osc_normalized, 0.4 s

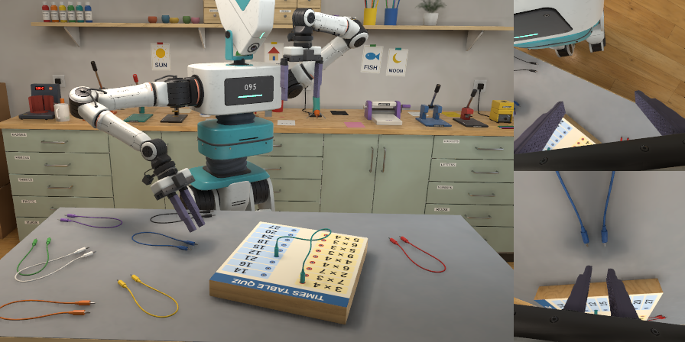R 404 -342 77, 49 28 -82, -39 92 8, 28. L 276 128 413, 0 0 -100, 0 100 0, 128. Base. Camera 1597 -873 660, -81 50 -30, 53 85 1

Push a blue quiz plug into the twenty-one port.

[-0.076, -0.025, -0.031, -0.048, -0.015, 0.080, 0.57, 0.000, 0.000, 0.000, 0.000, 0.000, 0.000, -1.00, 0.000, 0.000, 0.000]
